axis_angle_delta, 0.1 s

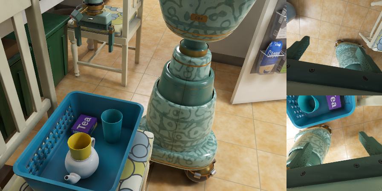R 296 -339 844, 3 0 -100, 0 -100 0, 110. L 503 362 926, 0 0 -100, 0 -100 0, 110. Camera 1069 19 1288, -77 -16 -62, -26 96 7

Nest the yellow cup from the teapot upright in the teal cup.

right position: 3.8 0.7 -1.8; rotation: 0.03 -1.00 0.00 3.3
left position: 0.0 0.0 0.0
